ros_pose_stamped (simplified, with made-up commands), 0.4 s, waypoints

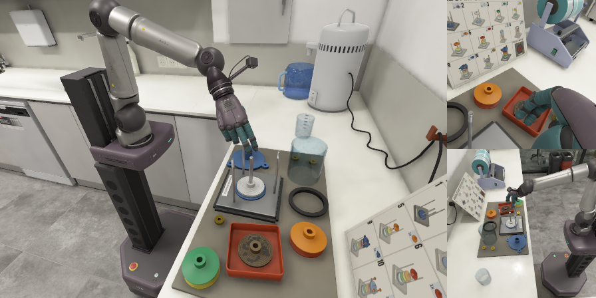R 570 -119 227, 32 13 -94, 43 -90 2, 56, tips 15 11 125, 24 82 125, 6 82 125, -10 41 65, -22 39 60. Base. Camera 689 -626 567, -29 76 -57, 94 33 -5
pose: {position: {x: 0.5704, y: -0.1192, z: 0.2268}, orientation: {x: -0.960, y: -0.219, z: -0.171, w: 0.028}}
gripper: {position: 0.0558}
thumb: {thumb_x: 0.0148, thumb_y: 0.0110, thumb_z: 0.1246}
index: {index_x: 0.0241, index_y: 0.0818, index_z: 0.1252}
middle: {middle_x: 0.0065, middle_y: 0.0819, middle_z: 0.1253}
ring: {ring_x: -0.0099, ring_y: 0.0407, ring_z: 0.0653}
little: {little_x: -0.0217, little_y: 0.0390, little_z: 0.0599}
base: {forward: 0.0000, left: 0.0000, turn_left: 0.000}

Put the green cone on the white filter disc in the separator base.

pose: {position: {x: 0.5507, y: -0.2325, z: 0.2476}, orientation: {x: -0.894, y: -0.436, z: -0.096, w: 0.034}}
thumb: {thumb_x: 0.0153, thumb_y: 0.0104, thumb_z: 0.1245}
index: {index_x: 0.0240, index_y: 0.0819, index_z: 0.1252}
middle: {middle_x: 0.0065, middle_y: 0.0824, middle_z: 0.1250}
ring: {ring_x: -0.0099, ring_y: 0.0402, ring_z: 0.0656}
little: {little_x: -0.0215, little_y: 0.0390, little_z: 0.0600}
base: {forward: 0.0002, left: -0.0001, turn_left: 0.000}
